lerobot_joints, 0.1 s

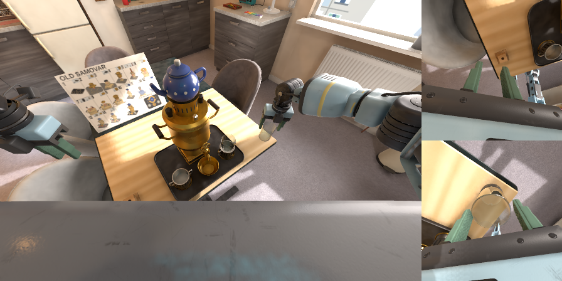R joints 103 33 -108 65 -85 69 -139, 596 -287 858, 1 0 -100, -16 -99 0, 76. L joints 129 85 -101 130 98 -96 46, 334 384 1051, 0 0 -100, 1 -100 0, 34. Torso joints 468. Base. Head 0 54. Camera 146 0 1376, 58 0 -81, 0 -100 0
{"right_j1.pos": 103.4, "right_j2.pos": 33.4, "right_j3.pos": -108.0, "right_j4.pos": 65.0, "right_j5.pos": -85.2, "right_j6.pos": 68.9, "right_j7.pos": -139.4, "right_grip.pos": 69, "left_j1.pos": 129.1, "left_j2.pos": 84.8, "left_j3.pos": -101.1, "left_j4.pos": 129.8, "left_j5.pos": 97.7, "left_j6.pos": -95.9, "left_j7.pos": 46.1, "left_grip.pos": 31, "t1.pos": 467.9, "forward.pos": 0.0, "left.pos": 0.0, "turn_left.pos": 0.0, "pan.pos": -0.1, "tilt.pos": 54.4}

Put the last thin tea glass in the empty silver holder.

{"right_j1.pos": 103.4, "right_j2.pos": 33.4, "right_j3.pos": -108.0, "right_j4.pos": 65.0, "right_j5.pos": -85.2, "right_j6.pos": 68.9, "right_j7.pos": -139.4, "right_grip.pos": 66, "left_j1.pos": 129.1, "left_j2.pos": 84.8, "left_j3.pos": -101.1, "left_j4.pos": 129.8, "left_j5.pos": 97.7, "left_j6.pos": -95.9, "left_j7.pos": 46.1, "left_grip.pos": 31, "t1.pos": 467.9, "forward.pos": 0.1, "left.pos": 0.0, "turn_left.pos": 0.0, "pan.pos": -0.1, "tilt.pos": 54.4}
